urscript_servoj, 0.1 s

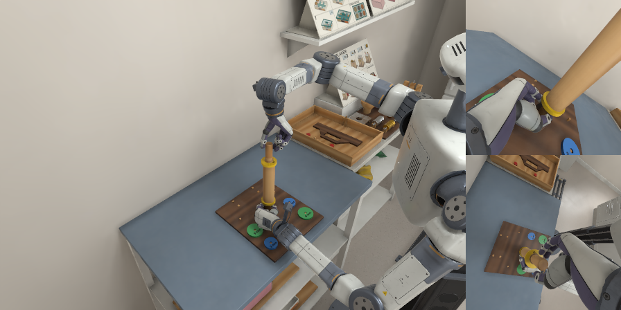R joints 103 34 -91 94 107 -105 -151, 529 -148 361, 37 24 -90, -76 -48 -44, 38, tips 15 21 124, 24 73 125, 6 73 125, -10 40 66, -22 39 60. L joints 26 13 -57 78 54 -12 49, 532 -138 67, -6 -92 -38, -100 7 0, 11, tips 15 -27 124, 15 -61 125, 7 -45 63, -10 -42 56, -22 -41 51. Torso joints 856. Base. Camera 480 733 1009, 16 -77 -61, -99 -16 -5
servoj([1.8059, 0.5970, -1.5812, 1.6457, 1.8685, -1.8410, -2.6356]) # right
rq_move(155) # right
set_thumb([0.015, 0.021, 0.124]) # right
set_index([0.024, 0.073, 0.125]) # right
set_middle([0.006, 0.073, 0.125]) # right
set_ring([-0.010, 0.040, 0.066]) # right
set_little([-0.022, 0.039, 0.060]) # right
servoj([0.4477, 0.2294, -0.9871, 1.3683, 0.9462, -0.2164, 0.8605]) # left
rq_move(226) # left
set_thumb([0.015, -0.027, 0.124]) # left
set_index([0.015, -0.061, 0.125]) # left
set_middle([0.007, -0.045, 0.063]) # left
set_ring([-0.010, -0.042, 0.056]) # left
set_little([-0.022, -0.041, 0.051]) # left
set_torso([0.856])
set_base([0.000, 0.000, 0.0000])

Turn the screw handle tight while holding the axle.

servoj([1.8061, 0.5988, -1.5818, 1.6473, 1.8687, -1.8408, -2.6326]) # right
rq_move(170) # right
set_thumb([0.015, 0.026, 0.124]) # right
set_index([0.024, 0.069, 0.125]) # right
set_middle([0.007, 0.068, 0.125]) # right
set_ring([-0.010, 0.041, 0.066]) # right
set_little([-0.021, 0.039, 0.060]) # right
servoj([0.4478, 0.2283, -0.9865, 1.3674, 0.9455, -0.2171, 0.8610]) # left
rq_move(255) # left
set_thumb([0.021, -0.063, 0.109]) # left
set_index([0.023, -0.028, 0.108]) # left
set_ring([-0.010, -0.043, 0.056]) # left
set_little([-0.021, -0.041, 0.051]) # left
set_base([0.000, 0.000, -0.0002])
